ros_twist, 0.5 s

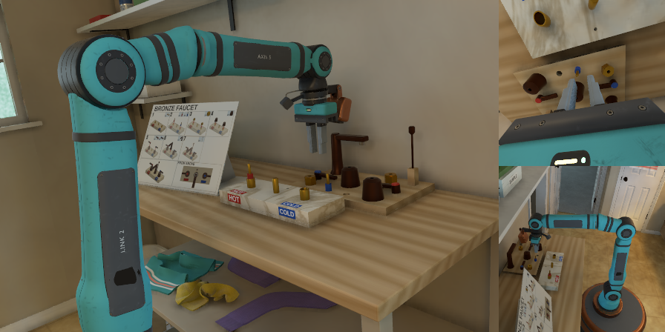R 668 65 138, 0 0 -100, -6 100 0, 22. Base. Camera -113 -763 382, 54 81 -23, 81 -58 -11

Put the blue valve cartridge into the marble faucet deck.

twist: {linear: {x: 0.009, y: -0.010, z: -0.070}, angular: {x: 0.00, y: 0.00, z: 0.00}}
gripper: {position: 0.022}
cmd_vel: {linear: {x: 0.000, y: 0.000}, angular: {z: 0.000}}
